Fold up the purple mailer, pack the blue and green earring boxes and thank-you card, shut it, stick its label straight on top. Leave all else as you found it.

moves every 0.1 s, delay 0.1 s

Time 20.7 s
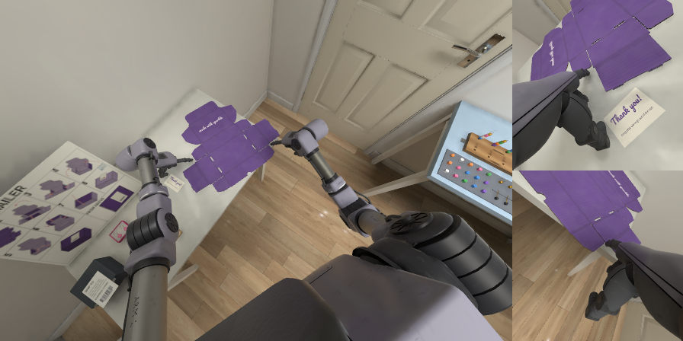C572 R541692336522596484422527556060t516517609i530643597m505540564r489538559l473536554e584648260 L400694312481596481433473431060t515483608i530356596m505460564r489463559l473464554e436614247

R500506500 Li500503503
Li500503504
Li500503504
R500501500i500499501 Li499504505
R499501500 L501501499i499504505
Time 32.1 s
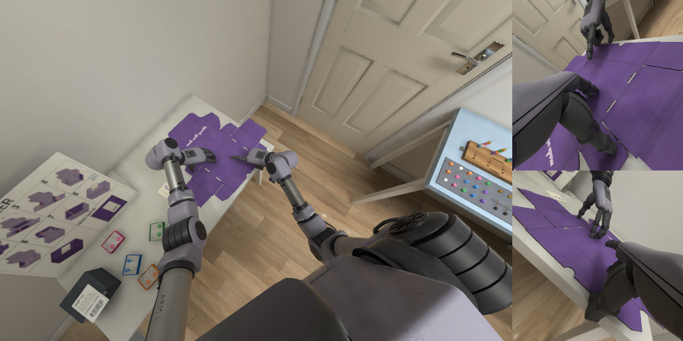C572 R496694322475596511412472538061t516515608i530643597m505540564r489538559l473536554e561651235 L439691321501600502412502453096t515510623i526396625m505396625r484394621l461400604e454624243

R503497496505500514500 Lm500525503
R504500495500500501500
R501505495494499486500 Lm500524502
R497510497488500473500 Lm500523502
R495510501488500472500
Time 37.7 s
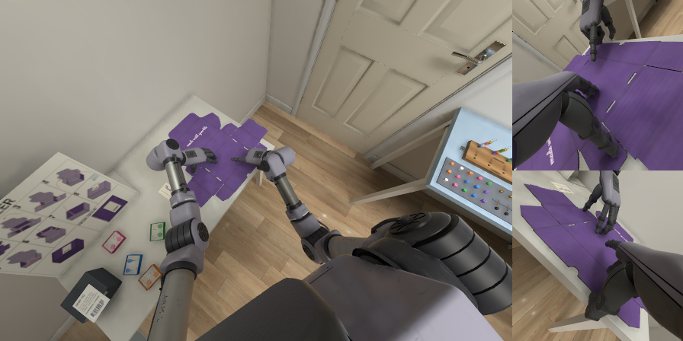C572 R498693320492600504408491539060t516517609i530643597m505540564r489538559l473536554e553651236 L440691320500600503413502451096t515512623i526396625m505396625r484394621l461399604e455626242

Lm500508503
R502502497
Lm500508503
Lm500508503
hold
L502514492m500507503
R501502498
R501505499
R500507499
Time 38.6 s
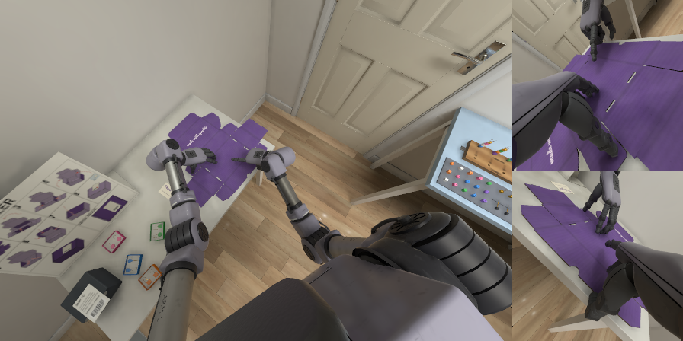C572 R498693320492600504408491539060t516517609i530643597m505540564r489538559l473536554e554651236 L440691320500600503413502451096t515512623i526396625m505395625r484394621l461399604e455626242

R500508499 Lm500506504
R500506499
R500503500
R498503501 Lm500506503
R496503503
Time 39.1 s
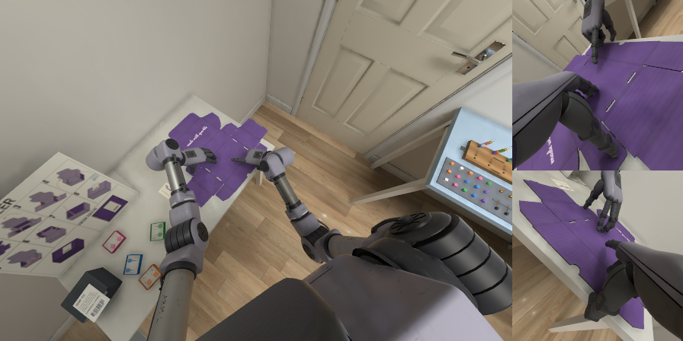C572 R497695321492600504408492539061t516516608i530643597m505540564r489538559l473536554e553651237 L439691320501600503413502451096t515512623i526396625m505394626r484394621l461399604e455626242

R496503502501500504500 Lm500505502
R499501500504500510500
R502500498507500515500
R502499497508500519500
R502498497508500521500
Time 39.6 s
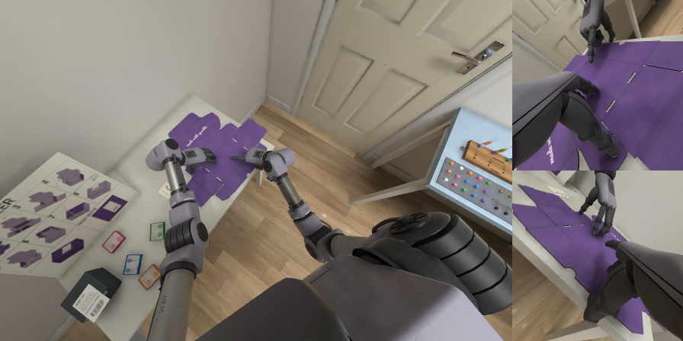C572 R495694322481598508410480538063t517514608i530643597m505540564r489538559l473536554e557651237 L439691320501600503413502451096t515512623i526396625m505395625r484394621l461399604e455626242

R502498497509500521500 Lm500504502
R503499496506500514500
R504502495501500502500
R502507495494499487500 Lm500503503
R500511497488500474500
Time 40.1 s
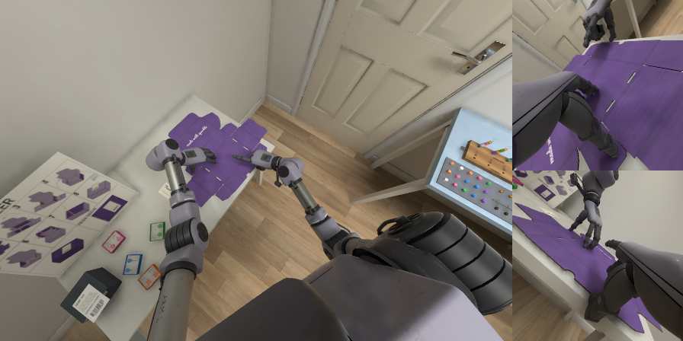C572 R496692322459590518417456535060t516517608i530643597m505540564r489538559l473536554e570651234 L439691320500600503413502451096t515512623i526396625m505394625r484394621l461399604e455626242

R497511500488501472500
R495508502493500482500
R495505502 Lm500504503
R497503501501500502500
R499501500504500509500
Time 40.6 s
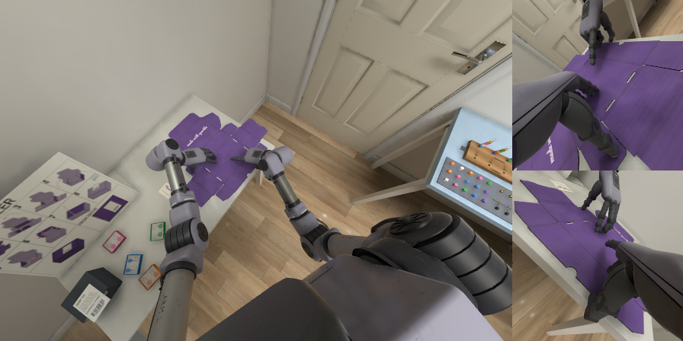C572 R496695322491600504408490539062t517515608i530643597m505540564r489538559l473536554e553651238 L439691320500600503413502451096t515512623i526396625m505394625r484394621l461399604e455626242

R501499499506500515500
R501498499507500517500
R500497500506500513500 Lm500503502
R499496500504500509500
R497493501
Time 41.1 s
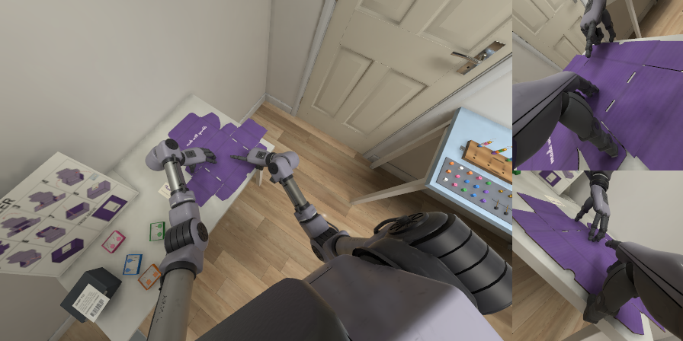C572 R495693323473595512412470537063t517514609i530643597m505540564r489538559l473536554e562651236 L439691320500600503413502451096t515512623i526396625m505394625r484394621l461399604e455626242

R496491502501499502500
R495489502501496501500
R494488502500494501500
R493488502500493501500
R491487504500492501500
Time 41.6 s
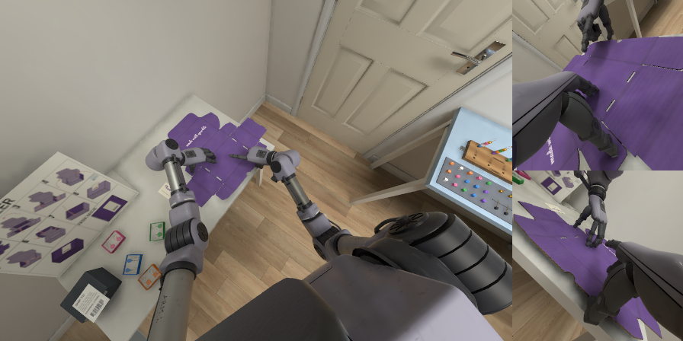C572 R494689323469594512412467533065t516512610i530643597m505540564r489538559l473536554e563651237 L439691320500600503413502451096t515512623i526396625m505394625r484394621l461399604e455626242

R494490504500491499500 Lm500503503
R496489506499491498500
R495488507499490498500
R493489507499489498500
R492490509500489499500
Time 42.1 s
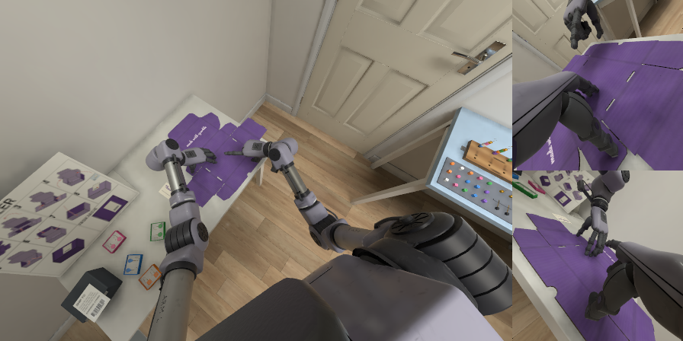C572 R490682326469595507407468519060t516517609i530643597m505540564r489538559l473536554e561651248 L439691320500600503413501451096t515512623i526396625m505393625r484394621l461399604e455626242

R491494512500489500500
R491498515500489500500 Lm500504502
R493501513499492500500
R498501506499496500500
hold
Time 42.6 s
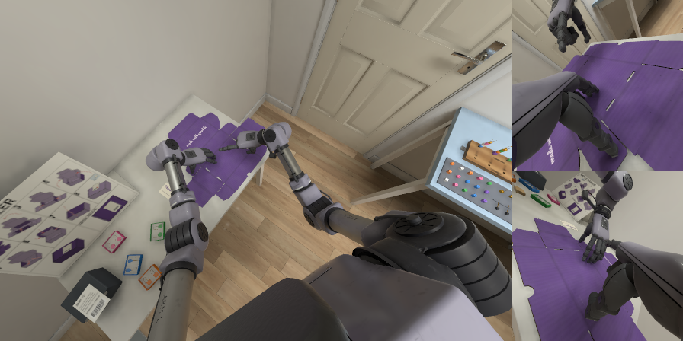C572 R484679333469595501405469501060t516517609i530643597m505540564r489538559l473536554e556648263 L439691320500600503413501451096t515512623i526396625m505393625r484394621l461399604e455626242

hold
hold
hold
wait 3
R506503506499504496500 L504510492
R511504516497509492500 L504505491m500504503
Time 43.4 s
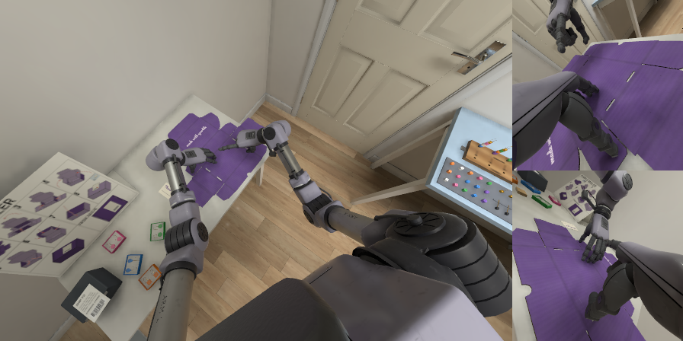C572 R484680334469595500405469501060t516517609i530643597m505540564r489538559l473536554e556648264 L439691320500600503413501451096t515512623i526396625m505393625r484394621l461399604e455626242

R515505528496515488500 L503500491496502502500
R518507537494519484500 L500496491498503500500m500506502
R519507544494522482500 L496492491500505497500
R519507548494523481500 L493488492501505495500m500501499
R520507549494524480500 L491491492502506493500m500497498
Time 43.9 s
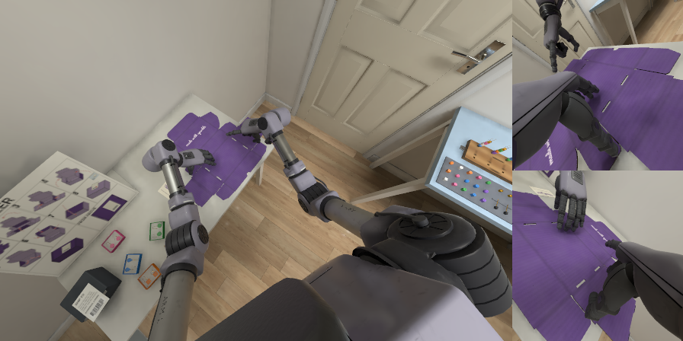C572 R494683352494600496405495532060t516517609i530643597m505540564r489538559l473536554e551644273 L439688317503600502411504455096t515512623i526396625m505398628r484394621l461399604e455627241

R519507546494522481500 L492496491503506492500m500496498
R517508541495520483500 L493501491503505493500
R514509533496516486500 L495504494502504495500
R510514521497511491500 L497507495501503496500
R505517510499505495500 L498507498501502497500
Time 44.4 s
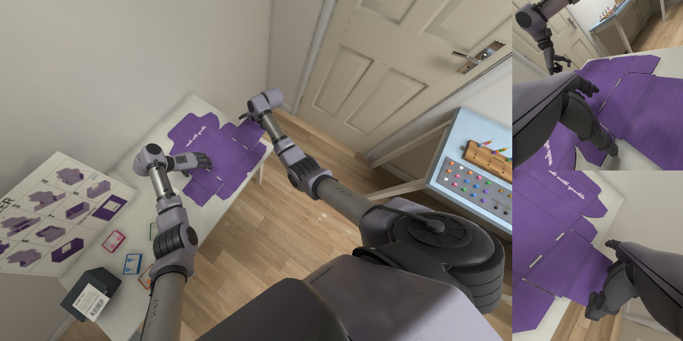C572 R504687372519597483425525561060t516517609i530643597m505540564r489538559l473536554e541631291 L435688313514599505408515463096t515512623i526396625m505394625r484394621l461399604e448627239

R502518503 L499508497
R501514500 L501507499
R503507498 L506505501
R507503496 L510503502
R509501496 L512502501
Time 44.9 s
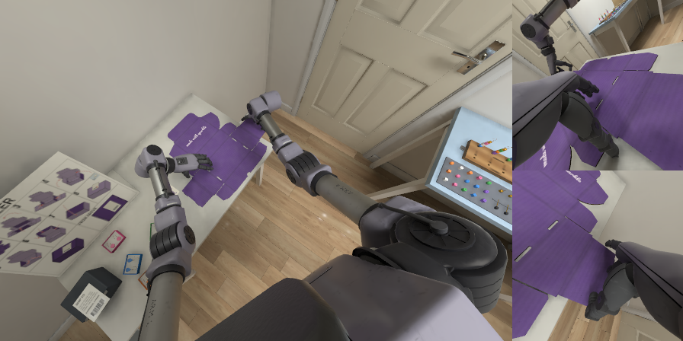C572 R505693373521596482427527563060t516517609i530643597m505540564r489538559l473536554e540628293 L436690313516599506408517464096t515515622i526396625m505394625r484394621l461399604e446625240

R511501499 L513502502501501499500t500496502
R514500501 L513502503t500495502
R516500501 L514502505500502499500t500493503
R518500501 L516502504
R517500502 L516501505500502499500t501491504
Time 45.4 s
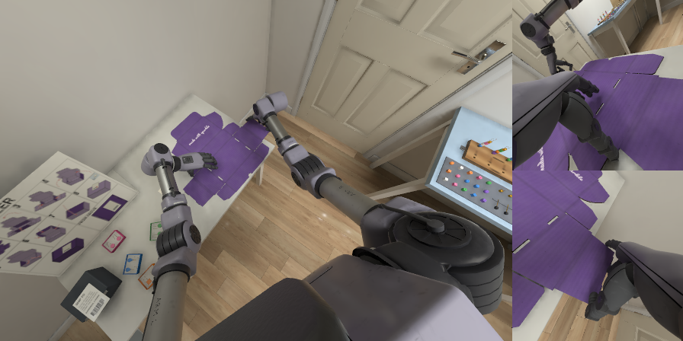C572 R512693373521596482427527563060t516517609i530643597m505540564r489538559l473536554e544631292 L442690314516599506407517466096t515517621i526396625m505394625r484394621l461399604e450626241

R519501501 L516501504500502499500t501491504
R517501501 L515501505500502499500t501491503
R514500501 L513502504
R512500501 L511502503501501499500
R507500500 L507502501t500493502
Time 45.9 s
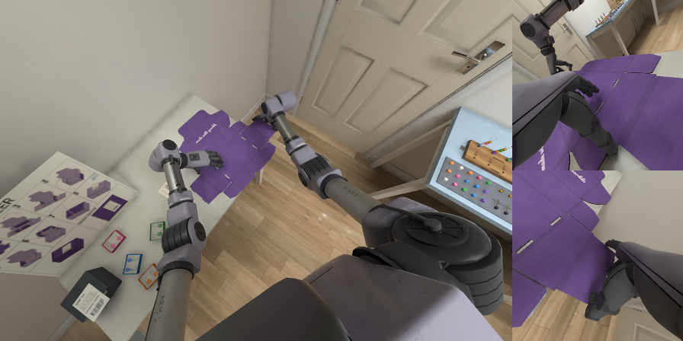C572 R520693374521596482427527563060t516517609i530643597m505540564r489538559l473536554e550633292 L448690317516599505406516469096t515512623i526396625m505394625r484394621l461399604e453625243

hold
L503502500
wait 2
Lt500495501
R500500501 Lt500498500
R500499502 Lt500500499
